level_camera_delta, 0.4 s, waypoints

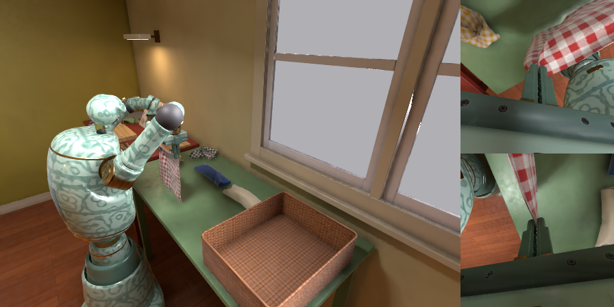R -266 531 1095, 0 100 -1, 79 0 61, 2. L -416 528 1291, 0 100 0, -13 0 -99, 2. Base. Camera 819, 0 43 90, 100 0 0

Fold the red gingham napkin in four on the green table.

R525540519500500500498 L525541519500500500503 B500500500
